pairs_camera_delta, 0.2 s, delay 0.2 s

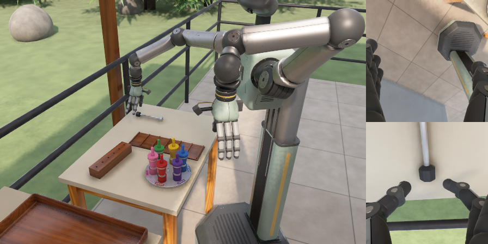R -279 -95 1963, -1 86 51, -35 47 -81, 45, tips 0 -32 145, 23 98 133, 0 30 147, -23 101 131. L 120 56 977, -1 87 50, -18 -50 85, 126, tips 0 76 145, 23 -74 147, 0 -74 147, -23 -74 147. Base. Camera 974, 1 -87 -50

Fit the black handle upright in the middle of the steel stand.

R: position x=-5 y=+32 z=+21 thumb thumb_x=+0 thumb_y=-1 thumb_z=+0 index index_x=+0 index_y=+5 index_z=-5 middle middle_x=+0 middle_y=-1 middle_z=+0 ring ring_x=+0 ring_y=+3 ring_z=-2 | L: position x=+0 y=+0 z=+0 rotation rx=+0.1 ry=+0.0 rz=+0.0 | base forward=+0 left=+0 turn_left=+0.0
